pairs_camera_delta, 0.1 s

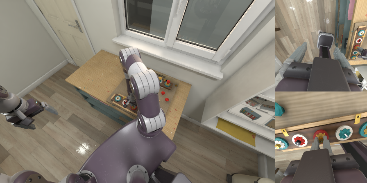R -34 119 887, 0 54 84, 87 41 -27, 17. L -451 132 498, 0 54 84, 73 -57 37, 94. Base. Head -43 57. Camera 886, 0 -54 -84

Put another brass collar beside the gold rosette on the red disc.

R: position x=+0 y=+3 z=+6 rotation rx=+0.1 ry=+0.0 rz=+0.0 grip=-7 | L: position x=+0 y=+0 z=+0
